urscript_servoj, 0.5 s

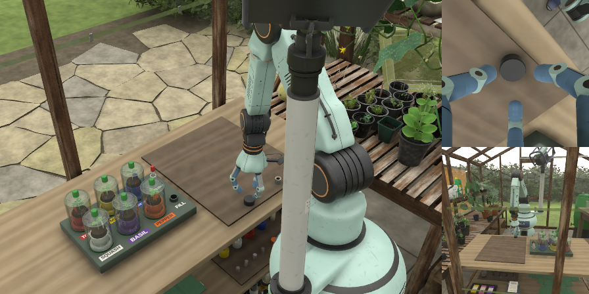R joints 15 35 132 17 12 -136, 322 -75 66, -5 6 -100, -25 97 7, 47, tips 0 -32 147, 28 15 146, -27 16 147. Torso joints 320. Base. Camera -423 753 1076, 58 -55 -60, -68 -73 1
servoj([0.2552, 0.6170, 2.3124, 0.2983, 0.2175, -2.3751])
rq_move(171)
set_thumb([0.000, -0.032, 0.147])
set_index([0.028, 0.015, 0.146])
set_middle([-0.027, 0.016, 0.147])
set_torso([0.320])
set_base([0.000, 0.000, 0.0000])

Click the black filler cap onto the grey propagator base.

servoj([0.2541, 0.6497, 2.3022, 0.3177, 0.1963, -2.3946])
set_base([0.000, 0.000, -0.0001])
